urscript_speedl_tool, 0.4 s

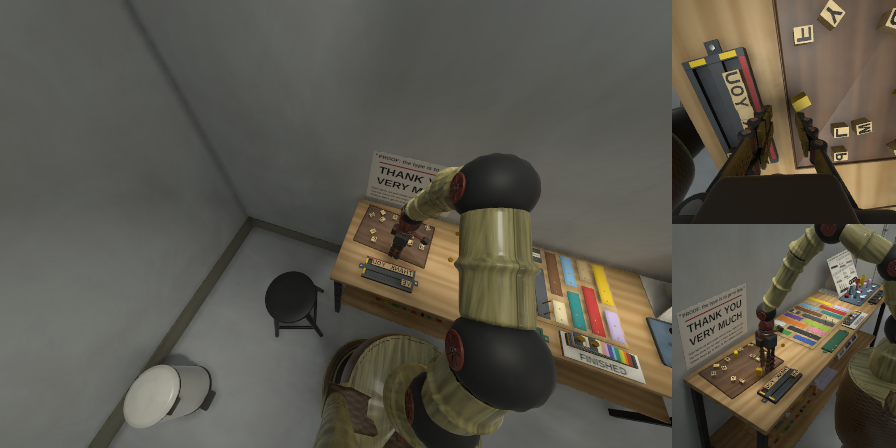R 263 888 436, 0 100 -1, 51 1 86, 33. Base. Camera 959, 0 84 54, 100 0 0

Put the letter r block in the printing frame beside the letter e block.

speedl(in_tool([0.156, 0.206, -0.001, 0.00, 0.01, 0.40]), a=5)
rq_move(191)
set_base([0.000, 0.000, 0.000])
